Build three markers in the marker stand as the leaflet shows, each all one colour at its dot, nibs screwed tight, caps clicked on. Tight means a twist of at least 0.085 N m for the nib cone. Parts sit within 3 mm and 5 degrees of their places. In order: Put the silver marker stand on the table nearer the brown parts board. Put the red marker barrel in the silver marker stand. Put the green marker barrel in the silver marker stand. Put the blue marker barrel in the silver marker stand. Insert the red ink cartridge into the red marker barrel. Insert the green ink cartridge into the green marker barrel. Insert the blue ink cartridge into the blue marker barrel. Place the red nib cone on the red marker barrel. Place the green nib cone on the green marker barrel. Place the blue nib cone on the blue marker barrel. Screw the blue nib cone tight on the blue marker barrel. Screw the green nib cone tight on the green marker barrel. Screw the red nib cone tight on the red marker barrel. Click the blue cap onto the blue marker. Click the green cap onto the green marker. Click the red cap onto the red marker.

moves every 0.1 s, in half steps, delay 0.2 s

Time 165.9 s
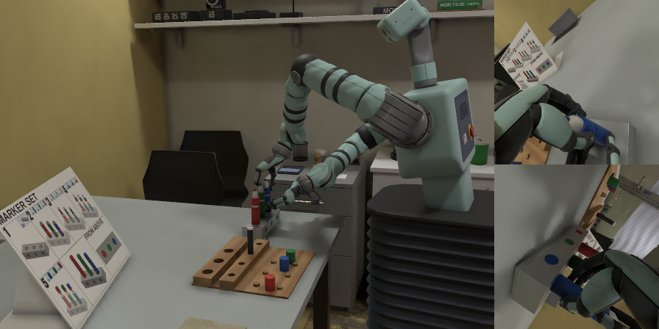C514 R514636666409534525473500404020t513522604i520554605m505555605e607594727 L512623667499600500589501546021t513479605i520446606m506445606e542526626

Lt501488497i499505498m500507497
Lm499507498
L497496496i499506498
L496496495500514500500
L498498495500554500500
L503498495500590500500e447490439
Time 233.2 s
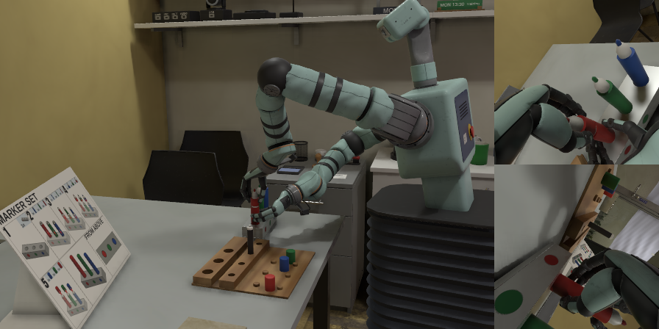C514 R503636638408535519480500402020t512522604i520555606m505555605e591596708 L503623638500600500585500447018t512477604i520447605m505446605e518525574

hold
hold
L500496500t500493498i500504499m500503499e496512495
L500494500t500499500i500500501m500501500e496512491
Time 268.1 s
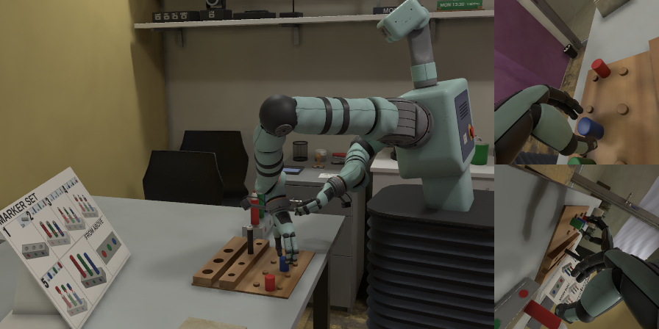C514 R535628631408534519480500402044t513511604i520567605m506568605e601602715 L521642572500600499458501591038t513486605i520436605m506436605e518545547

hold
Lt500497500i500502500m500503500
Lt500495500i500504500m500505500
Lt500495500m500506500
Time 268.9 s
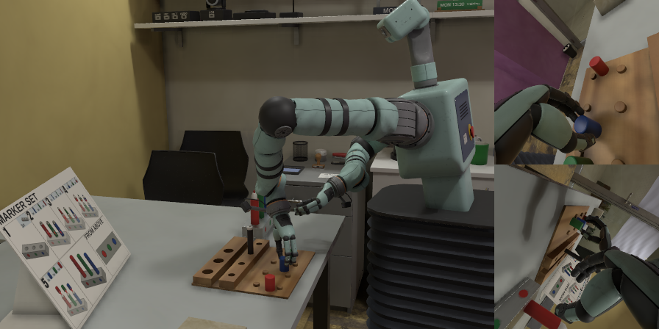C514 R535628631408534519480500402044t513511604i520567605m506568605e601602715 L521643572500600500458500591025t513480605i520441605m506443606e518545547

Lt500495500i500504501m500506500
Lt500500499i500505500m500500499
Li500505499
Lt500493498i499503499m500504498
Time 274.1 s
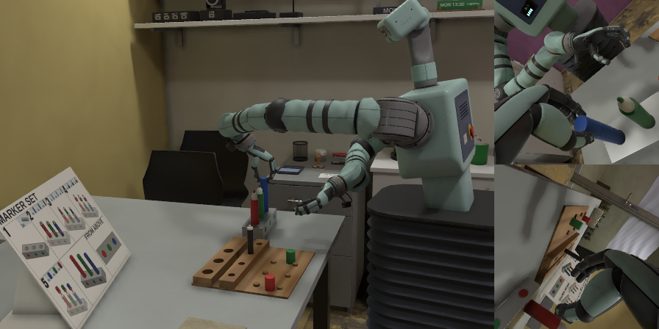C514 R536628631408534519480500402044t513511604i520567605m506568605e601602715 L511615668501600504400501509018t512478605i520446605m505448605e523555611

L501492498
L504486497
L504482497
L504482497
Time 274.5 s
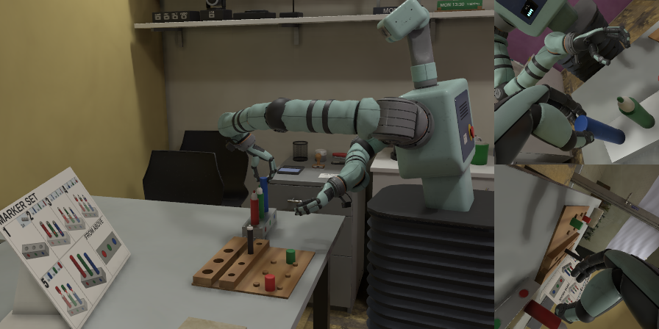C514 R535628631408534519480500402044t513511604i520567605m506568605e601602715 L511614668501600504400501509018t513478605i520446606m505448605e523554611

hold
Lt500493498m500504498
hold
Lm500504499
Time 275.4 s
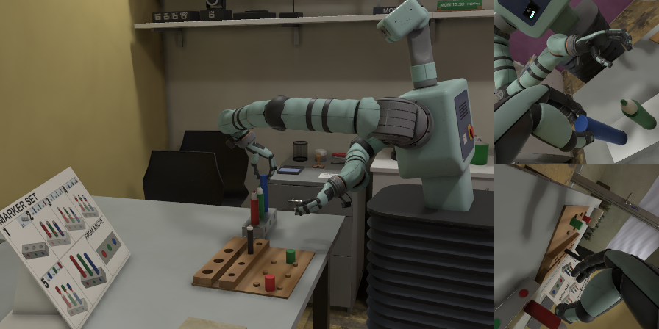C514 R535628631408534519480500402044t513511604i520567605m506568605e601602715 L511613668501600504400501509018t513478605i520446606m505448606e523553610

hold
L504510497
L504520497
L503514499
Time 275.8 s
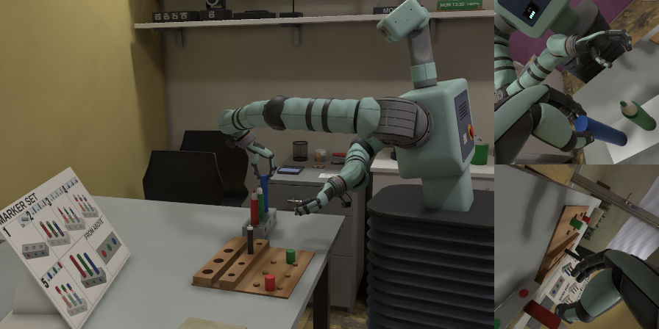C514 R535628631408534519480500402044t513511604i520567605m506568605e601602715 L511614668501600504400501509018t513478605i520446606m505448606e523553610

hold
Lt500492499m500504498
Lt500491499
Lt500493499m500503499
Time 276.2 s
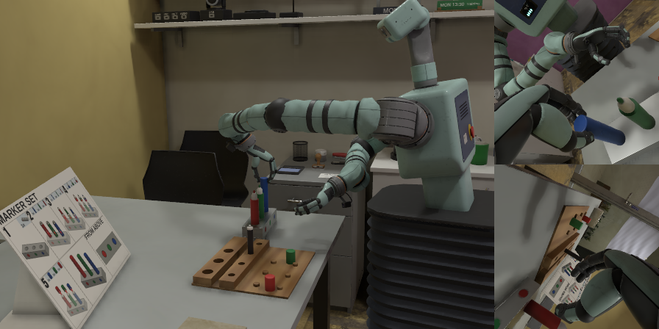C514 R536628631408534519480500402044t513511604i520567605m506568605e601602715 L511615668501600504400501509018t513478605i520446606m505449605e523555610

L502500496t500498499i500501500m500501500
Lt500501499i500499500m500499500
Lt500501500i500498500m500499500
L504496497t500502500i500497500m500498500
L504478497t500502500i500497500m500497500
L505462491500502500500t500505500i500494500m500492500
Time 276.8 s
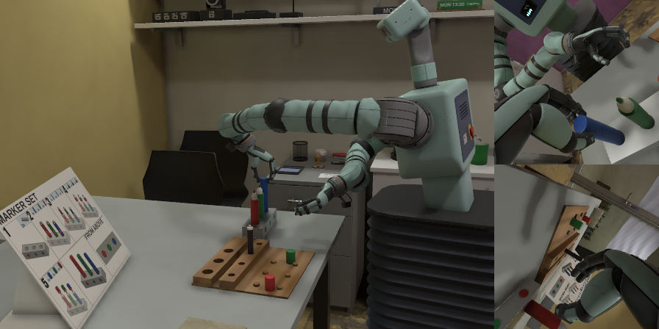C514 R535628631408534519480500402044t513511604i520567605m506568605e601602715 L511616668501600504400501509021t513480605i520445606m505447605e523554610

L510460465499514502500t500506500i500492500m500489500
L514466432497524501500t500504500
L518476409497528501500m500495500
L519486399498528499500i500499500
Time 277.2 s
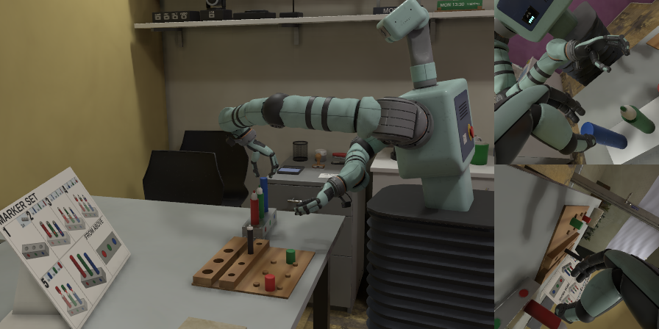C514 R535628631408534519480500402044t513511604i520567605m506568605e601602715 L512609663500600504401500516034t513485605i521438606m505439605e519547602

L521494395498526499500
L522500393497526501500
L522504393497524501500
L521508395496524498500e500478429
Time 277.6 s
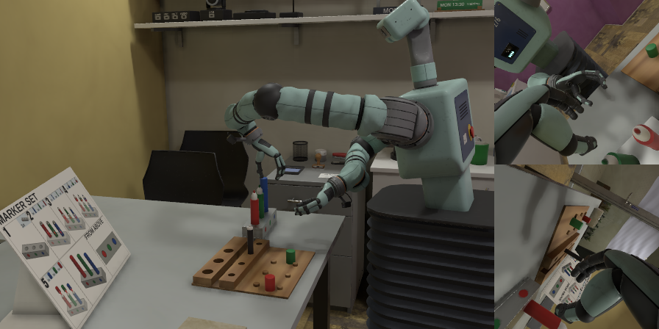C514 R535628631408534519480500402044t513511604i520567605m506568605e601602715 L516607640500600503407498536037t513486605i521435606m505436605e515540582

L521512395496524498500
L520514397498524499500
L519522399496524500500
L518528400496524500500
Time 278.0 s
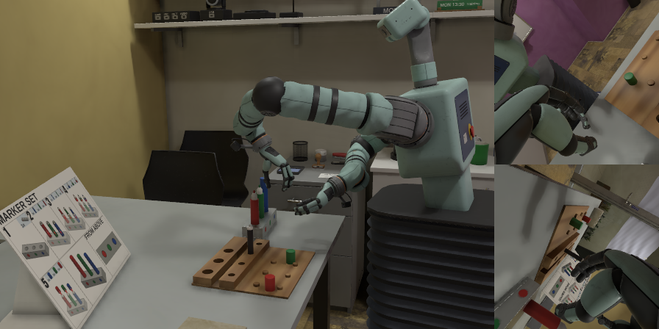C514 R535628631408534519480500402044t513511604i520567605m506568605e601602715 L520609617500600503415498552037t513486605i521436606m505436605e515536564

L519534403498524499500
L519544408497524501500
L517558418497524501500
L514568432497522501500
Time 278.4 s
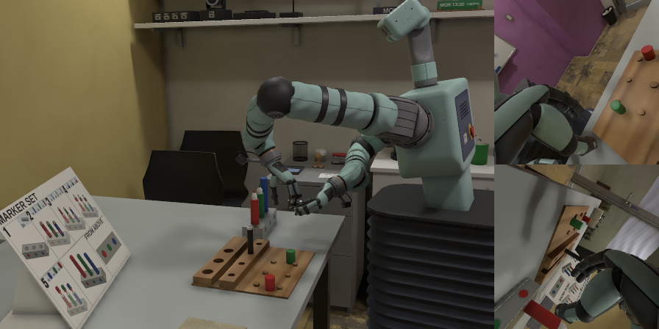C514 R535628631408534519480500402044t513511604i520567605m506568605e601602715 L523617595500600502426499567037t513486605i521436606m505436605e518536550

L509562459497518501500
L505548482497512501500
L503524495
L503504499
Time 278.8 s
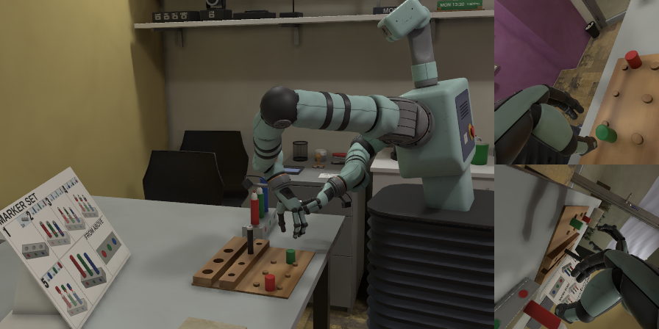C514 R535628631408534519480500402044t513511604i520567605m506568605e601602715 L525631583500600500437500577037t513486605i521436606m505436605e518542548

hold
hold
hold
hold
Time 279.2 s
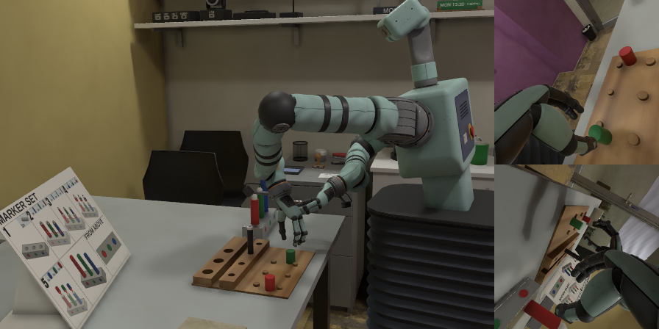C514 R535628631408534519480500402044t513511604i520567605m506568605e601602715 L525633583500600500437500578037t513486605i521436606m505436605e518543548

hold
L501496503
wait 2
L504516502
L505536503
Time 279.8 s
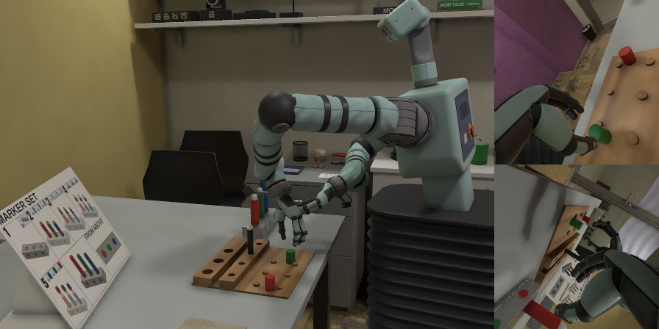C514 R535628631408534519480500402044t513511604i520567605m506568605e601602715 L525633583500600500437500578037t513486605i521436606m505436605e518543548

L504540505
L504532502
L503516499
L503502499
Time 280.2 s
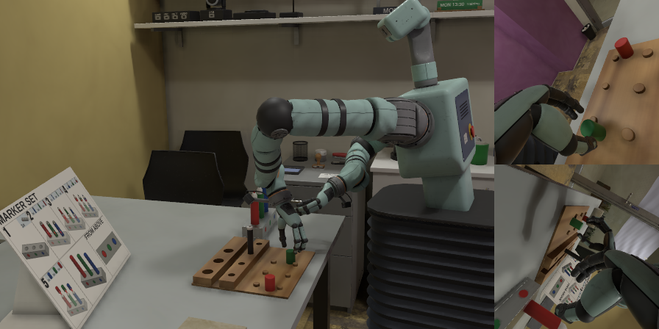C514 R535628631408534519480500402044t513511604i520567605m506568605e601602715 L525641583500600500437500578037t513486605i521436606m505436605e516549551

hold
hold
Lt500497500i499505500m500503500
Lt500494500i499507500m500505500
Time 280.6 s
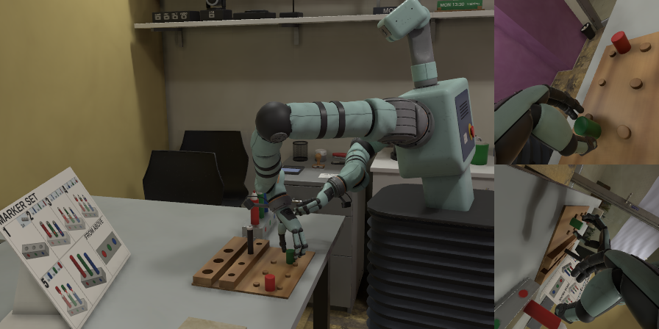C514 R535628631408534519480500402044t513511604i520567605m506568605e601602715 L525643583500600500437500578037t513486605i521436606m505436605e516549551

Lm500505500
Lt500495500i500507500m500505500
Lt500496500i500507500m500505500
Lt500496500i500507500m500505500
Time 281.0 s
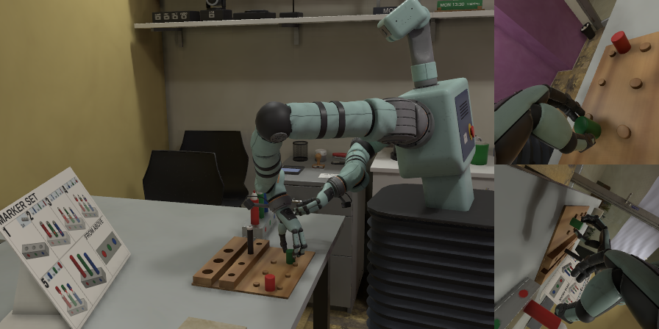C514 R535628631408534519480500402044t513511604i520567605m506568605e601602715 L525643583500600500437500578026t513480605i520443606m505441605e516549551

Lt500495500i500507499m500505500
Lt500500499i500502499m500505500
Lm500505500
Lt500495499i500504499m500501499
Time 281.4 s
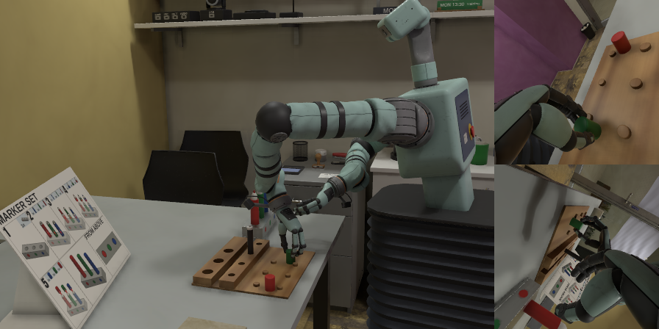C514 R535628631408534519480500402044t513511604i520567605m506568605e601602715 L525643583500600500437500578020t513479605i520447606m505446605e516549551

Lt501489498i499506499m500501499
Lt501491499i499505499m500500499
hold
Lm500502499
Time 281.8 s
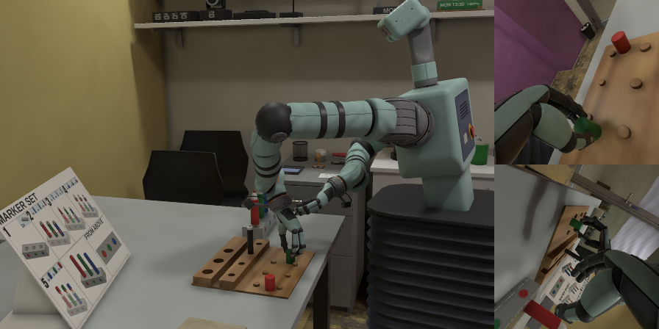C514 R535628631408534519480500402044t513511604i520567605m506568605e601602715 L525643583500600500437500578019t512478604i520448606m506446605e516549551

hold
L502492501
L504474502
L504452502
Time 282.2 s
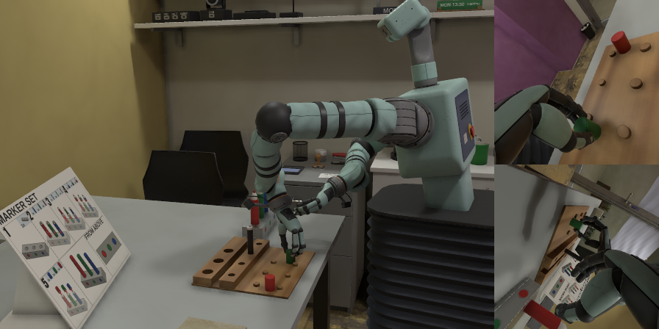C514 R535628631408534519480500402044t513511604i520567605m506568605e601602715 L525642583500600500437500578019t512479605i520448606m506446605e516549551

L500428509500494500500
L496414523500486500500t501492498i499506498m500503499
L492412544498480499500t501491498e503458515
L486418563498478499500
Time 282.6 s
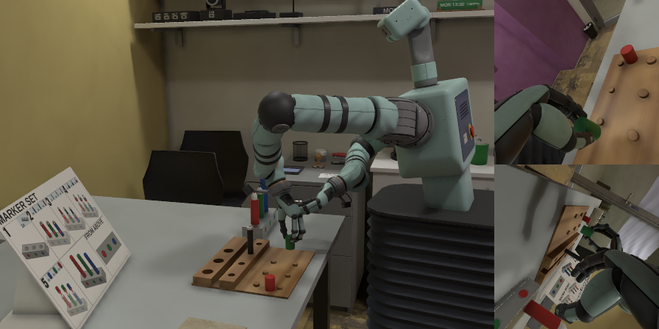C514 R535628631408534519480500402044t513511604i520567605m506568605e601602715 L525628586499600501433499575019t512479605i520448606m506446605e518541548

L479432580500476500500
L476442590500474500500
L478454595500472500500
L479462598500472500500
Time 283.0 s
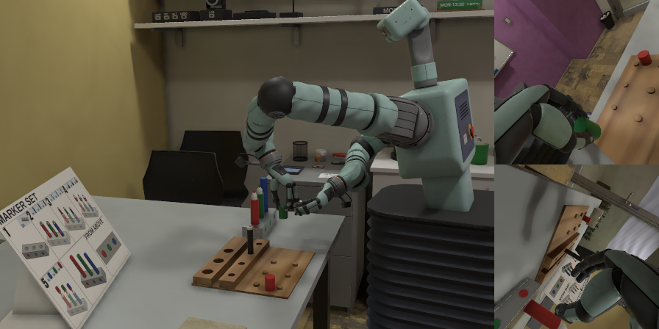C514 R535628631408534519480500402044t513511604i520567605m506568605e601602715 L520613602499600500421500561018t512478605i520448606m506447605e517535557

L476470598500474500500
L475474600502474501500
L477480601502472501500
L476486603502470501500
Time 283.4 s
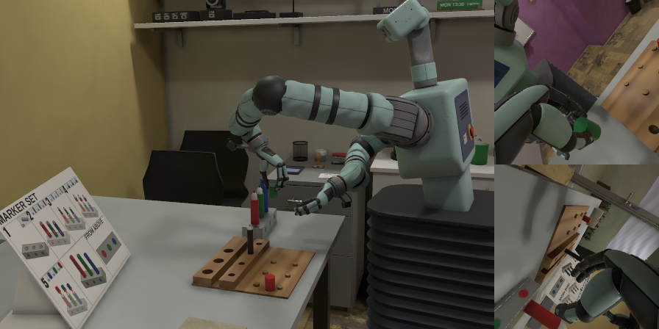C514 R535628631408534519480500402044t513511604i520567605m506568605e601602715 L515606624500600499410501543018t512478605i520448606m506447605e515536573

L474490602502468501500
L476494598502468501500
L482500575503472504500t503491499
L490502547503478504500
